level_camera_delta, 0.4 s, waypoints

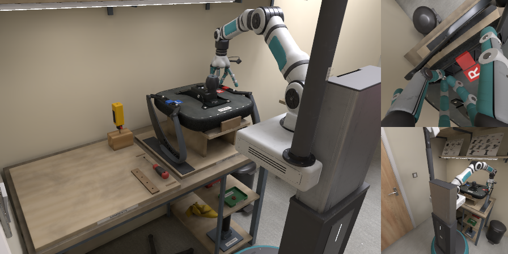R 171 518 1544, 0 100 0, -81 0 -59, 8, tips 0 -13 147, 101 -33 139, 7 9 146, -7 9 145, -101 -33 139. Base. Camera 791, 1 46 89, 100 -2 0

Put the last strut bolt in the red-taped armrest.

R500501501500500500492t500503499i500500500m498499500r501499499l500500501
